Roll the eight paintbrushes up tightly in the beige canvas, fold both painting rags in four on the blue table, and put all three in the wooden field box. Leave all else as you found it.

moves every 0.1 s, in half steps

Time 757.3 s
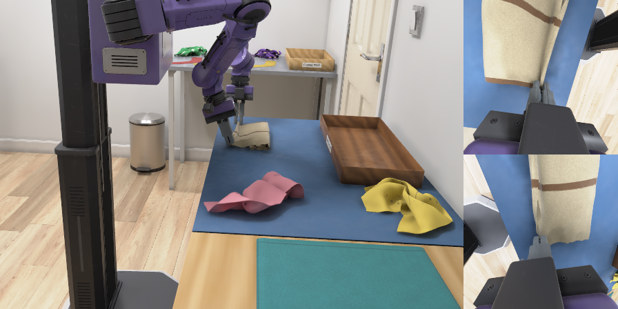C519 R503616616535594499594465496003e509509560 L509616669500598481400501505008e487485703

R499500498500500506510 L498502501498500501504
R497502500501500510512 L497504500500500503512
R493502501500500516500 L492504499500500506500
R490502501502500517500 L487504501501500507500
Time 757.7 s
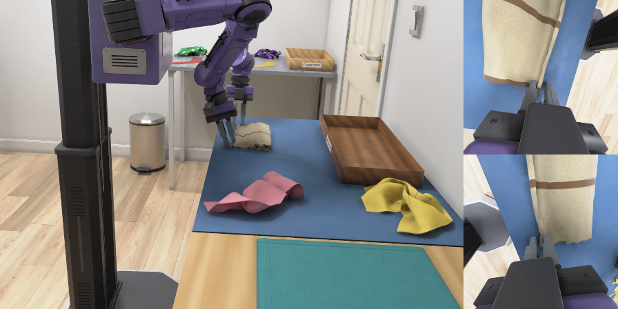C519 R502617616532595499595468496015e510509558 L509617669499598480400500505020e487486704

R489502499500500516500 L486502499501500507500
R489502499502500511500 L487502501
R486502502501500510500 L482500500501500507500
R483502502501500510500 L473500502499500508500
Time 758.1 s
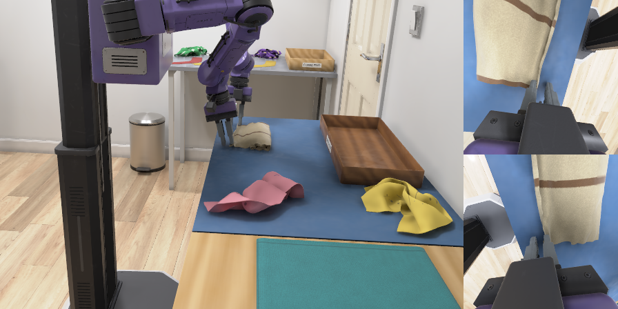C519 R500617616523597499597477496015e511510555 L506617669495598481400496505020e487487705

R473500502501500513500 L462498502499500511500
R464498502502500514503 L453498501499500511503
R466494503506500513500e504508486 L456494498499500511500
R473488502506500510506e504504483 L466488495498500510504
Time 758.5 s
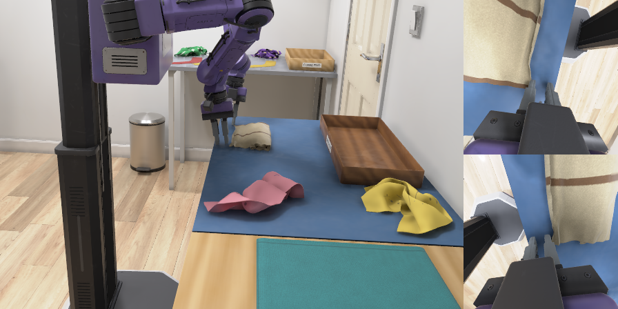C519 R495617616516599500599484495018e511511554 L499617669488597480401489505023e485486706

R490474504508498506500e505494475 L485472492498500507500
R504460505508498503509e503482470 L501460492498500504507
R518454506508498501500e502476469 L512454489
R524456506507500499511e502478466 L518458487500500500511
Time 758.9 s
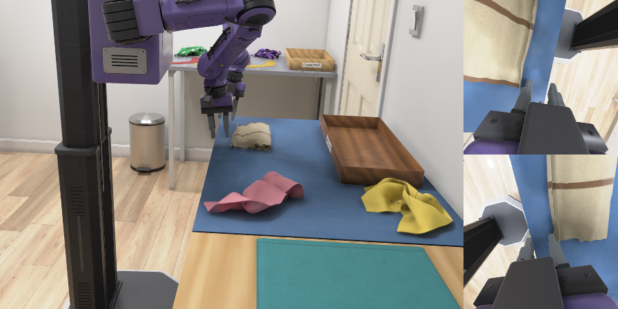C519 R495611617513599505599487496033e512509550 L498611668486597479401486505034e481484708

R531464505507500499500e500482473 L527466485502500496500
R538470507504500499511e500488479 L532472482502500496511
R545478506504500499500e502492477 L540478479500500494500
R552480508504498499511e502498477 L545482479500500494510
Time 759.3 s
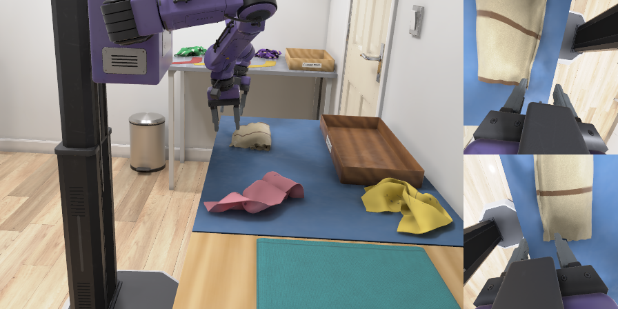C519 R500606618513599508599487495055e512506545 L502607665487597480401488505056e480481707

R555484508506498498500e501502480 L550486478502500493500
R555488508506500498509e501502480 L550490478502500493509
R553494507e502508485 L550494478501500492500
R551498506504500499507e504514486 L547498481501500492507
